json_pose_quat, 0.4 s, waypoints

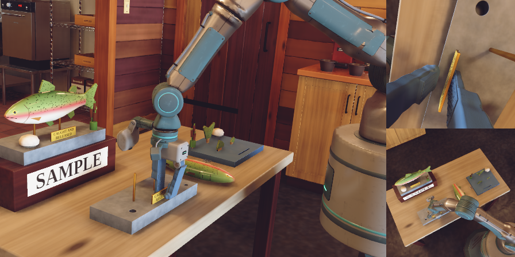R 577 222 50, 1 0 -100, 97 -24 1, 18. Base. Camera 218 1286 547, 25 -93 -27, -96 -28 8
{"arm": {"position": [0.577, 0.222, 0.050], "rotation": [0.003, 0.788, 0.616, 0.002], "gripper": 0.018}, "base": [0.000, 0.000, 0.000]}

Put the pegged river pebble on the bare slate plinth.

{"arm": {"position": [0.579, 0.212, 0.134], "rotation": [0.004, 0.785, 0.619, 0.002]}}
